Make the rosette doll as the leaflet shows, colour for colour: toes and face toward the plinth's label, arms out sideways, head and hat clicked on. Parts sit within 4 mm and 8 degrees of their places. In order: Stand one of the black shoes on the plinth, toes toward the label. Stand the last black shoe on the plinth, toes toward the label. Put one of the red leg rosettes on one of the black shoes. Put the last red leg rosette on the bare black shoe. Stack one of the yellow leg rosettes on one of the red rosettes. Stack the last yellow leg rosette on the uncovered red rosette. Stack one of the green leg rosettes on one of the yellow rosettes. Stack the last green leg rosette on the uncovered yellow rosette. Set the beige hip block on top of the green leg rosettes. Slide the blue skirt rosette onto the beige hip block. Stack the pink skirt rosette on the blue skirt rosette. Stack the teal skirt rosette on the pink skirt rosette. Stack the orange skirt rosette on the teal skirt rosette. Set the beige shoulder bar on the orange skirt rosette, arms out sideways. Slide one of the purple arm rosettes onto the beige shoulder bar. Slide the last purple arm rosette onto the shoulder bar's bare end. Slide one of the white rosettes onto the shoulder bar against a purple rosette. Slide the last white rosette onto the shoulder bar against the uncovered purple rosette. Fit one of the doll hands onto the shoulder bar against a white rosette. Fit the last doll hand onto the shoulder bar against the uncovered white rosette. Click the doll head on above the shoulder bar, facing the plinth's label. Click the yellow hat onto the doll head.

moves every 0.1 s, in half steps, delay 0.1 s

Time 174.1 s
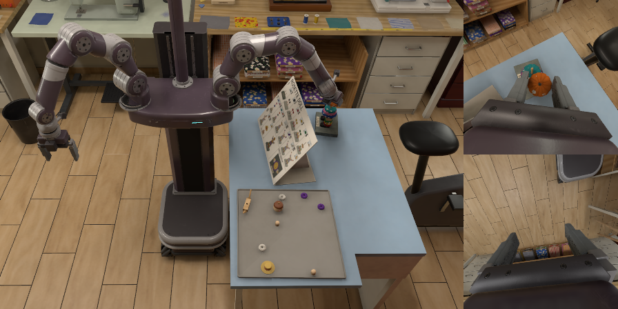C549 R344785494500600500600500501094e376679529 L623796593541577549577499436048e553700563

hold
hold
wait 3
L501502514
L502504530
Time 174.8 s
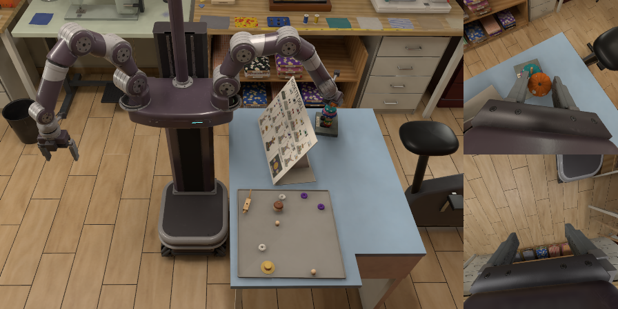C549 R344785494500600500600500501094e376679529 L623796593541577549577500436048e554700564

L505506544
L508508547
L506506538
L503504524
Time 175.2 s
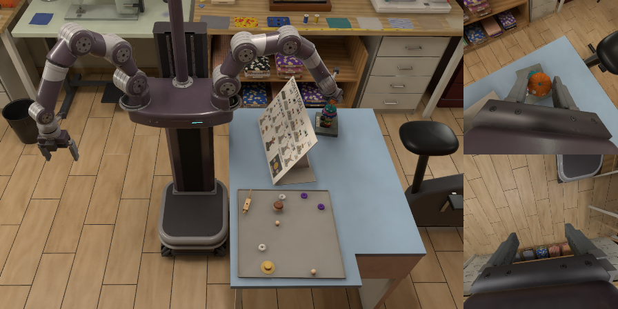C549 R344785494500600500600500501094e376679529 L625798603541577549577500436048e555702568

L500504512
L498510502
L498512498
L500514498
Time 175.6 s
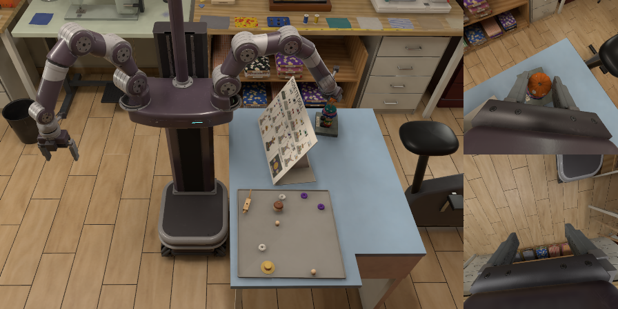C549 R344785494500600500600500501094e376679529 L625800604541577549577499436048e556704569

L500520500
L500530500
L500536500
L498540500
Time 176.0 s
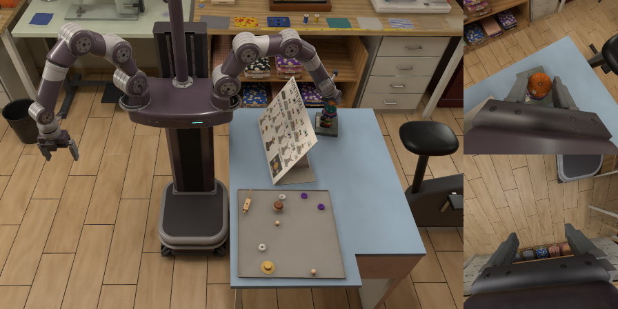C549 R344785494500600500600500501094e376679529 L625806604541577549577500436048e557709570

L498532500
L498520500
L500508498
hold
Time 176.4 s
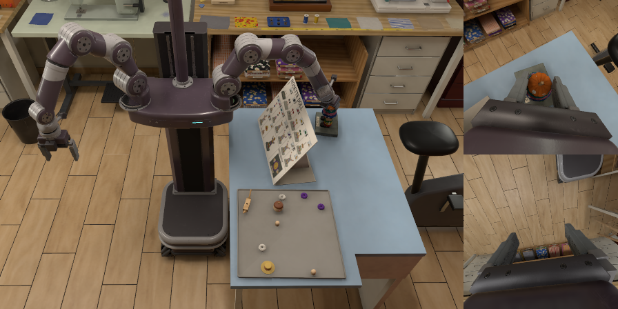C549 R344785494500600500600500501094e376679529 L625811604541577549577500436048e558713570

hold
hold
L498500500500500500515
L498500500500500500510
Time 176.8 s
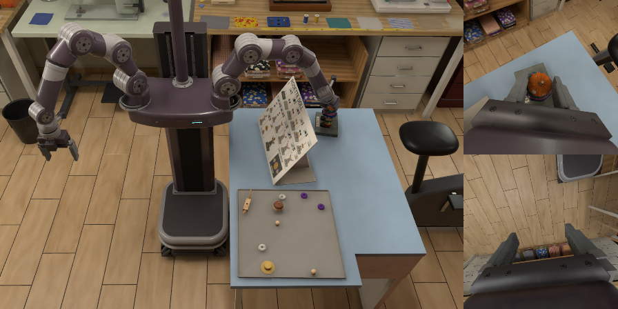C549 R344785494500600500600500501094e376679529 L625811604541577549577500436050e558713570

hold
hold
L500494500
L500484500
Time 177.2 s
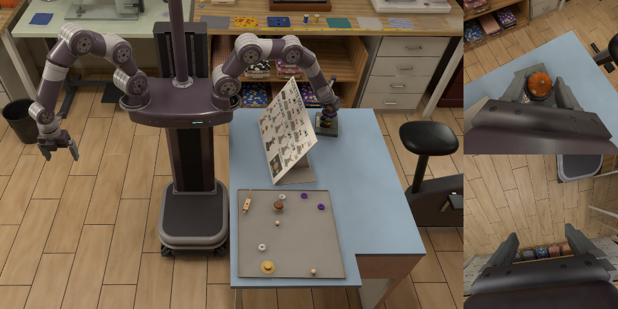C549 R344785494500600500600500501094e376679529 L625811604541577549577500436058e558713570

L498468498
L492442491498498500500
L482422481496498501500
L466412462493496504500
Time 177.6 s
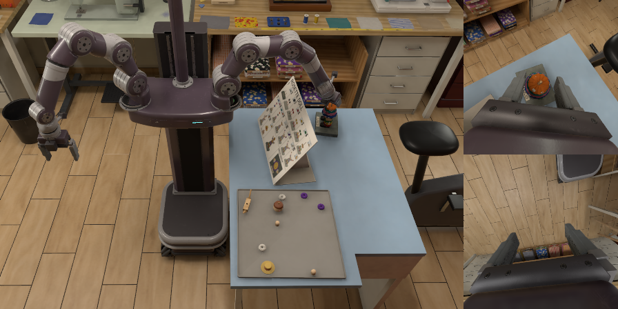C549 R344785494500600500600500501094e376679529 L624801602541578548577499437058e555704568

L448420445487496509500
L439426431484494511500
L434432426484492511497
L431438422484492511500
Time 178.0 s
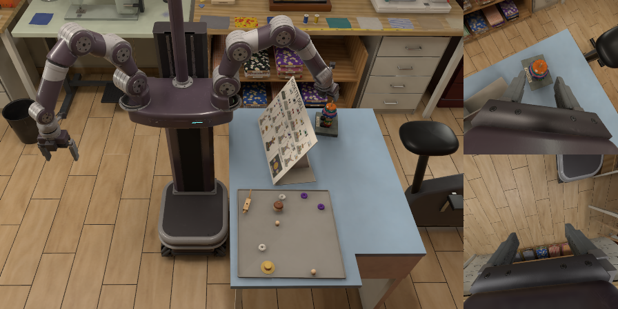C549 R344785494500600500600500501094e376679529 L612785589535584542580497440055e544687563

L431442420482492514500
L428448417482492514500
L426456417482492514500
L423464416482490514500
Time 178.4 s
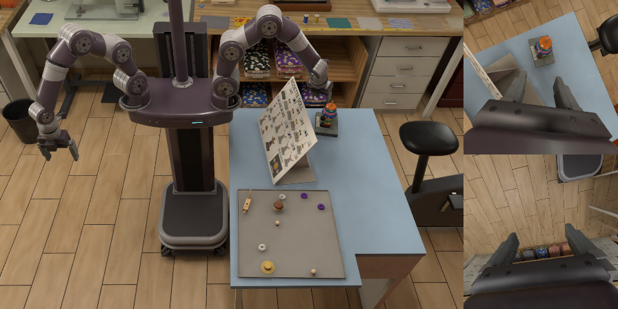C549 R344785494500600500600500501094e376679529 L597774572526590534583497444055e532675558

L423472412482490514497
L420488408484488513500
L420502408486488513500
L422520410488488513500
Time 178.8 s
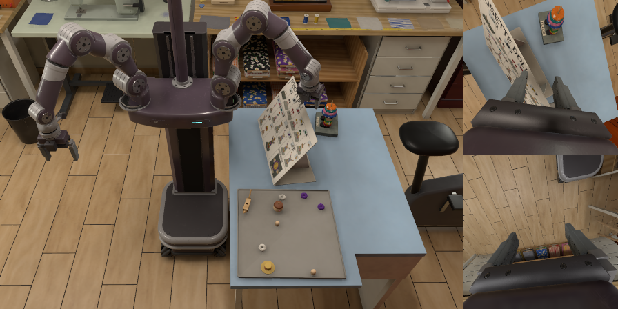C549 R344785494500600500600500501094e376679530 L581771554517595526587498451052e522671554

L425534411488490513497
L425546415490490510500
L428552419491490508500
L430556418493490507500
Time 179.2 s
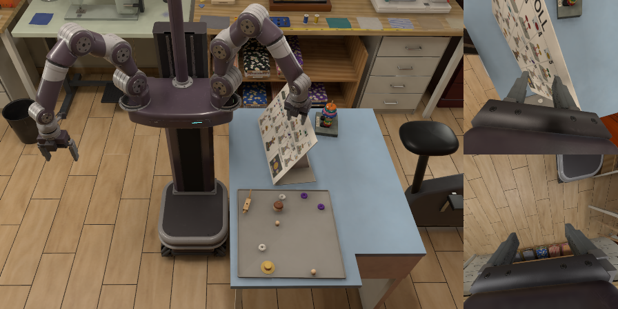C549 R344785494500600500600500501094e376679530 L566779536510597522591500458049e521672547

L431560420493492506500
L433564422495492503500
L434566426495494503497
L436568427496494503500
